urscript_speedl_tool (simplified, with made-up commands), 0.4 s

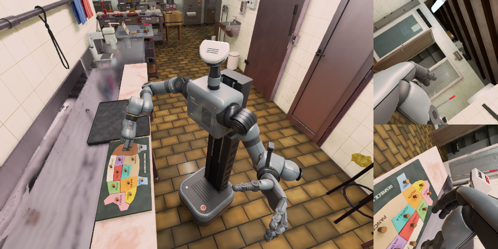R -333 693 635, -48 87 -7, 19 3 -98, 55, tips 17 11 124, 27 83 125, 6 82 125, -13 40 66. L 161 438 189, -88 -17 -44, -46 12 88, 96, tips 17 13 122, 29 -106 123, 6 -107 125, -18 -107 121. Base. Camera 874, -1 66 75, 100 1 0

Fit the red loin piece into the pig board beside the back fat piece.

right: speedl(in_tool([0.006, -0.005, -0.002, 0.00, 0.00, 0.00]), a=5)
right: rq_move(108)
right: set_thumb([0.000, 0.000, 0.000])
right: set_index([0.000, 0.000, 0.000])
right: set_middle([0.000, 0.000, 0.000])
right: set_ring([0.000, 0.000, 0.000])
left: speedl(in_tool([0.000, 0.000, 0.000, 0.00, 0.00, 0.00]), a=5)
left: rq_move(0)
left: set_thumb([0.000, 0.000, 0.000])
left: set_index([0.000, 0.000, 0.000])
left: set_middle([0.000, 0.000, 0.000])
left: set_ring([0.000, 0.000, 0.000])
set_base([0.000, 0.000, 0.000])
